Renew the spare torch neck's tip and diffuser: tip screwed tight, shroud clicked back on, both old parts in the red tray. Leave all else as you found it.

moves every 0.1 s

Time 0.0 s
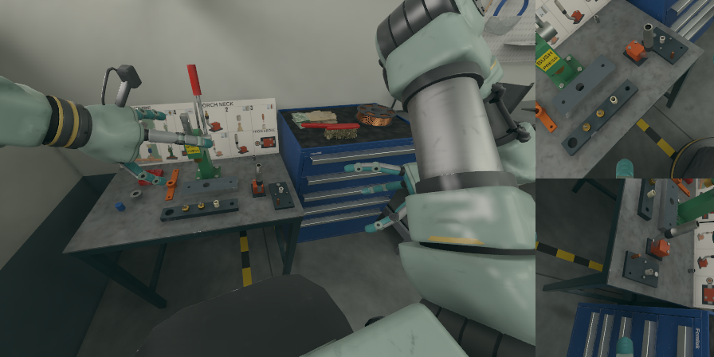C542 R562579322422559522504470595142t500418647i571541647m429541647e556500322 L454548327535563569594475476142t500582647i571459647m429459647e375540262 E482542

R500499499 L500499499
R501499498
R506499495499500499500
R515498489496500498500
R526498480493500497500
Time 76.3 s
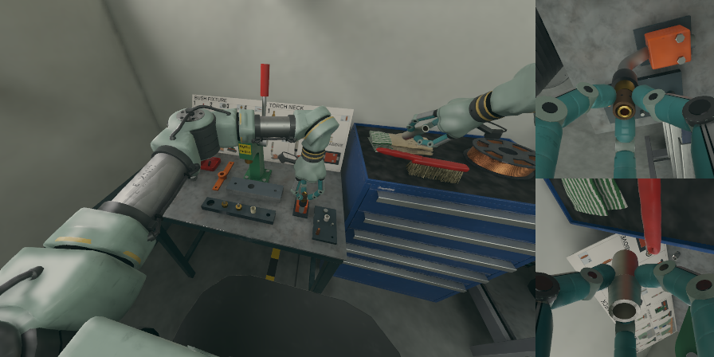C542 R616562370493571570416533457020t500483645i515509645m484510645e633548265 L533605347500600500497500600017t500516647i515492647m485492647e464544332 E514542

Rt499518490 Lt500492496i491505495m509505495
Rt499518490 Lt500488494i487508492m514507492
Rt499518490 Li488507493m512507493
Rt499518490 Lt500490495
Rt499518490
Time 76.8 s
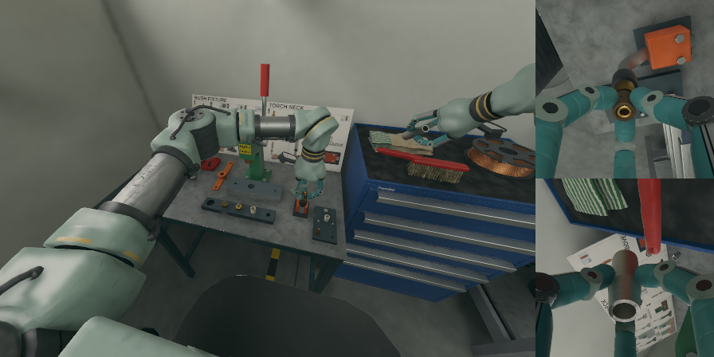C542 R616562370493571570416533457020t500483645i515509645m484510645e633548265 L533605347500600500497500600013t500514646i513493645m487493645e464544332 E514542

Rt499518490 Lm511506494
Rt499518490
Rt499518490 L499494499
Rt499518490 L499490499
Rt499518490 L499486499
Rt499518490 L498486498
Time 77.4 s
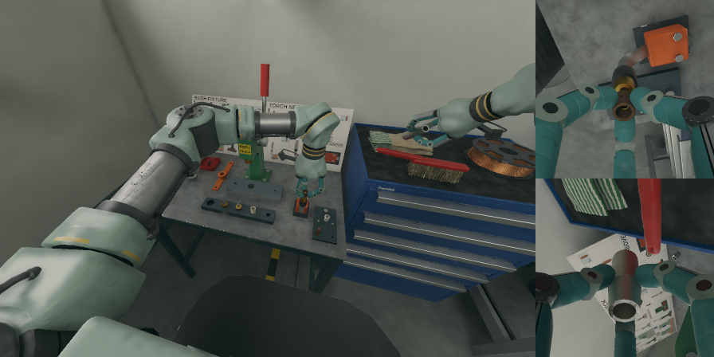C542 R616562370493571570416533457020t500483645i515509645m484510645e634548265 L533603347500600500497500600013t500514646i513492645m487493645e464542332 E514542

Rt499518490 L498485498
Rt499518490 L498483499
Rt499518490 L499477499
Rt499518490 L499471499
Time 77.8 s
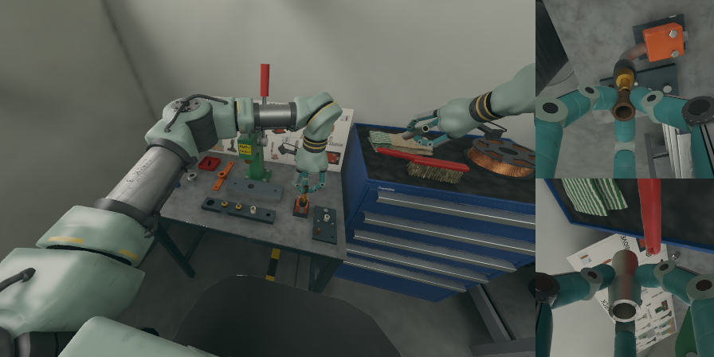C542 R616562370493571570416533457020t500483645i515509645m484510645e634548265 L533597347500600500497500600013t500513646i513492645m487493645e464538332 E514542

Rt499518490 L499469499
Rt499518490 L499472499
Rt499518490 L498481499
Rt499518490
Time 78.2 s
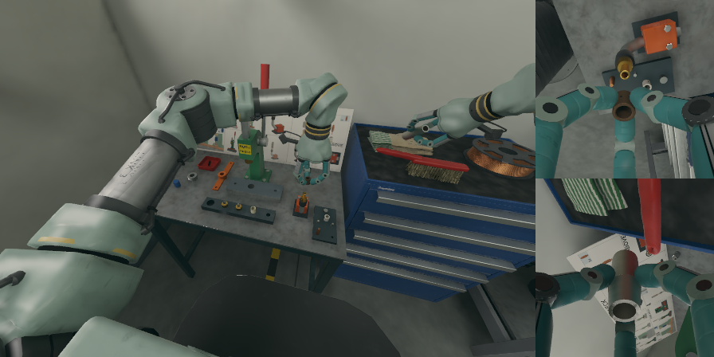C542 R616562370493571570416533457020t500483645i515509645m484510645e633548265 L533589347500600500497500600013t500513646i513492645m487493645e464532331 E514542

Rt499518490
Rt499518490
Rt499518490
Rt499518490 L497499499
Rt499518490 L488499499502500500500
Rt499518490 L475499499504500501500
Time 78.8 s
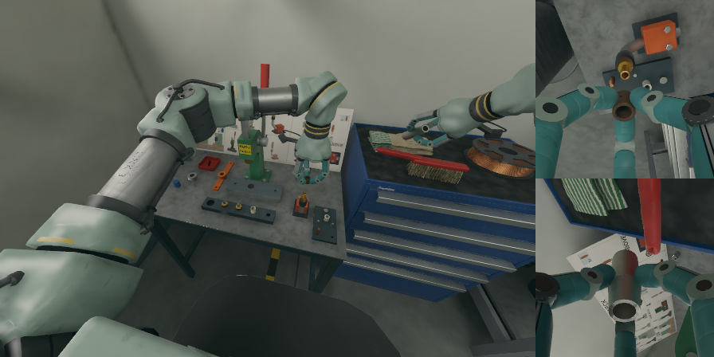C542 R616562370493571570416533457020t500483645i515509645m484510645e633548265 L532588347500600500497500600013t500513646i513492645m487493645e463532331 E514542

Rt499519490 L458499501507499501500
Rt499519490 L444500501508498501500
Rt499518490 L434501502510498501500
Rt499518490 L430501502510498501500
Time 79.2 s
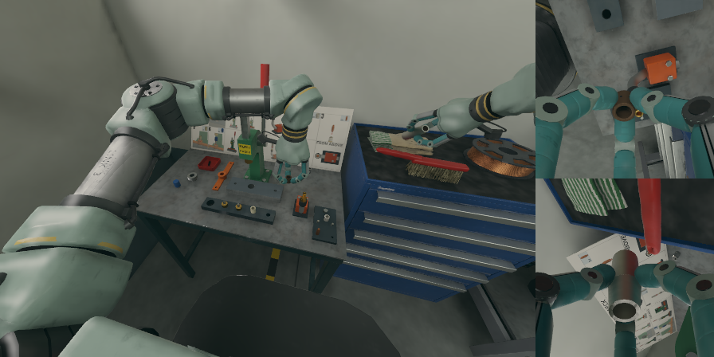C542 R616562370493571570416533457020t500483645i515509645m484510645e633548265 L516588348499600510495490599013t500513646i513492645m487493645e446531331 E514542

Rt499518490 L429500502511498501500
Rt499519490 L429500502511498502500
Rt499519490 L430502504511498502500
Rt499518490 L430503508511498502500
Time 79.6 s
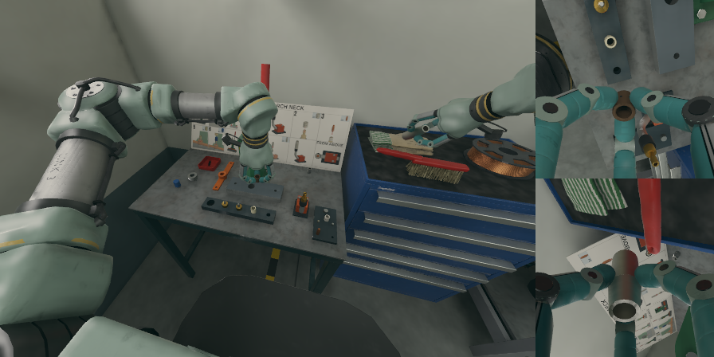C542 R616562370493571570416533457020t500483645i515509645m484510645e634548265 L492589349497597523493477597013t500513646i513492645m487493645e424530327 E514542

Rt499518490 L432506515512498501500
Rt499518490 L435509522512498501500
Rt499519490 L440513531513498501500
Rt499519490 L446516539513498502500
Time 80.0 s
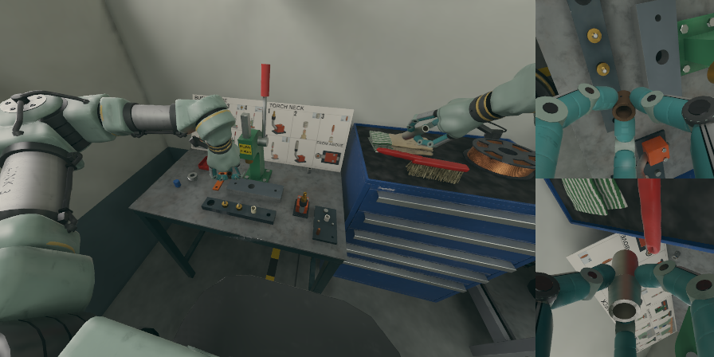C542 R617562370493571570416533457020t500483645i515509645m484510645e634548265 L470592357496593536491463593013t500513646i513492645m487493645e404534318 E514542

Rt499518490 L454519546514499502500
Rt499518490 L460520551513499502500
Rt499518490 L464521554513499502500
Rt499519490 L467522556513499501500
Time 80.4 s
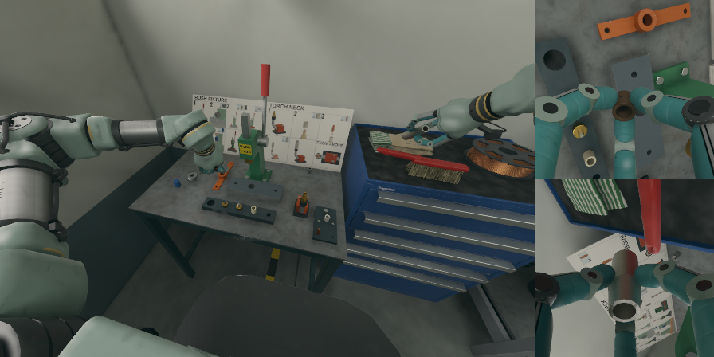C542 R617562370493571570416533457020t500483645i515509645m484510645e634548265 L455599375493586550491450586013t500513646i513492645m487493645e396541314 E514542

Rt499519490 L468523557513500501500
Rt499518490 L469523557513500501500
Rt499518490 L469522557514499501500
Rt499518490 L469522557514499501500
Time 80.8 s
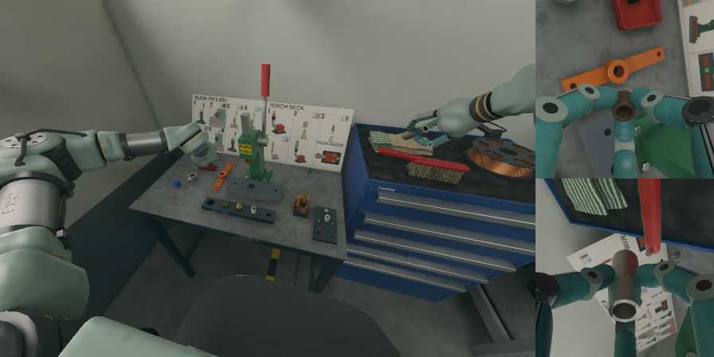C542 R617562370493571570416533457020t500483645i515509645m484510645e634548265 L444607395492578562491438578013t500513646i513492645m487493645e395549314 E514542

Rt499519490 L469522557514499501500
Rt499519490 L470522556513500501500
Rt499518490 L472521552512500501500e518525511
Rt499518490 L476518546511500501500e521522513
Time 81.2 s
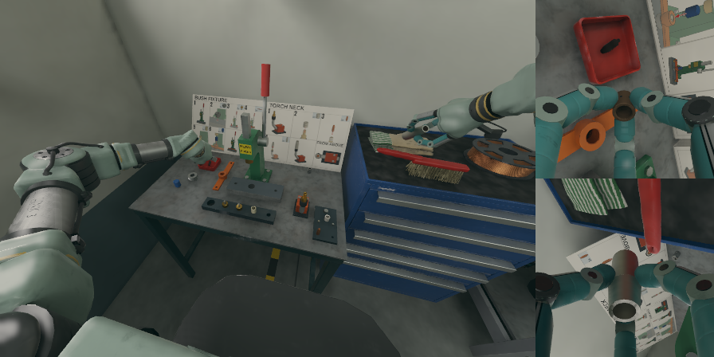C542 R617562370493571570416533457020t500483645i515509645m484510645e634548265 L433615415490568572492427568013t500513646i513492645m487493645e398558316 E514542

Rt499519490 L482514535509500500500
Rt499519490 L488509524507500500500
Rt499519490 L495503513
Rt499518490 L498500505i489508494m511508494
